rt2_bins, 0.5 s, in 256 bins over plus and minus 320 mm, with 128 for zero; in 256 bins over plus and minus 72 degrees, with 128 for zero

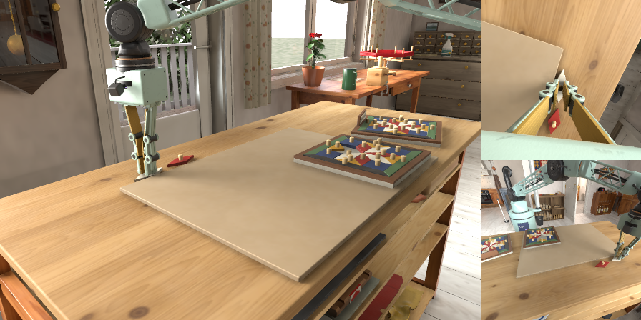R 917 629 864, 0 0 -100, 99 16 0, 12. Camera 152 1123 1198, 63 -70 -35, -75 -67 -2

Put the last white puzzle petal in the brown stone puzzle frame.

0 128 128 133 128 128 128 255
